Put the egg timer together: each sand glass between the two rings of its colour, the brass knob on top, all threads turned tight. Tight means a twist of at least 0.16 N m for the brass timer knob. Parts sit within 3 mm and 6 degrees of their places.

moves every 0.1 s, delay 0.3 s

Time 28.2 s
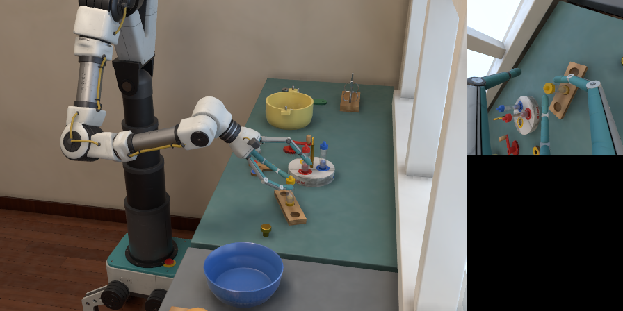C526 R541696614576564500436576500063t500437699i522512699m477513699e400673625

Ri494497499m507496499
Ri492497499m508496498
hold
Rm507498498
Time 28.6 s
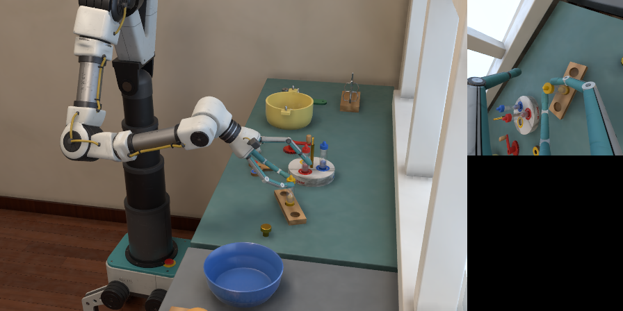C526 R541696614576564500436576500055t500437699i517509699m483509699e400673625

hold
Ri493499498
hold
hold
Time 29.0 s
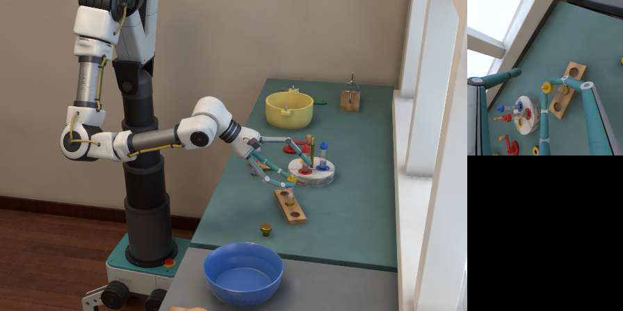C526 R541696614576564500436576500053t500437699i516507700m483507699e400673625

R500494501
R500489501
R500481504501501500500
R499475509
R500476521
R500480535500501500500
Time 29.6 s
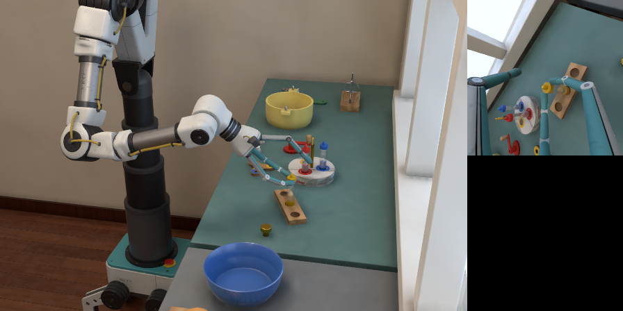C526 R541694614576564500436576500053t500437699i516507700m483507699e400673625

R501487549500502500500e509512523
R502491558e510515532
R504495565500502500500e512517537
R505497564500502500500
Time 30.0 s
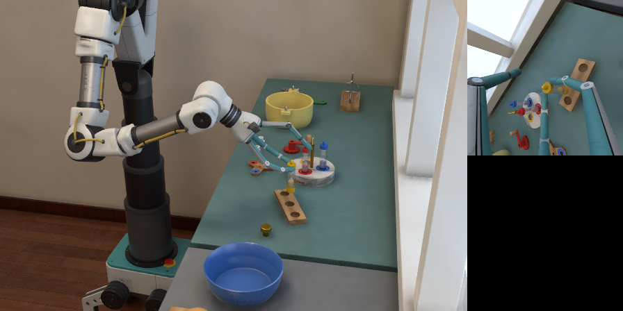C526 R541687621576564499436576501053t500437699i516507700m483507699e403673625

R504498551500502500500
R503498536
R501499524
R501499520
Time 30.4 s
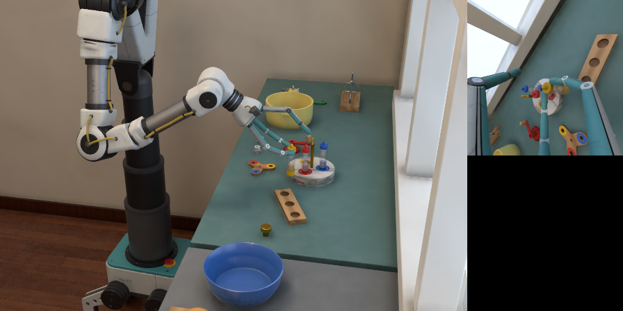C526 R543686640576564497436576503053t500437699i516507700m483507699e407679637

R501499520500501500500
R504496522500500499500e508493478
R504496523e516474430
R505495523e531451392
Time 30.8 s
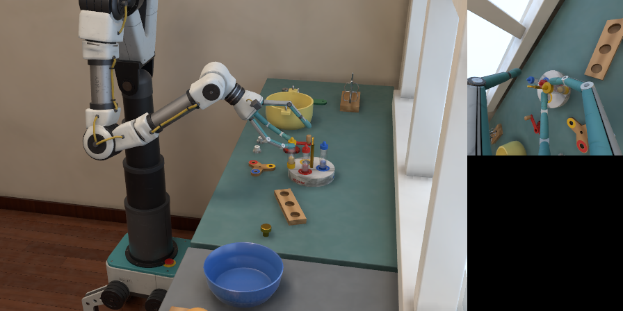C526 R544686650576564496436577504053t500437699i516507700m483507699e409681644

R501500517e542432384
R500501515501500501500e553421398
R498503511501501502500e556416417
R499502511e557420440
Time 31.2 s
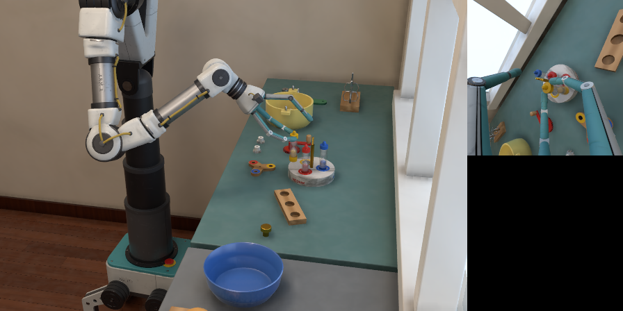C526 R546684659577563496437578503053t500437699i516507700m483507699e415675627

R500502510e553427458
R501501511500501501500e548440474
R502501511500501501500e543450486
R510500512500501501500e540463497
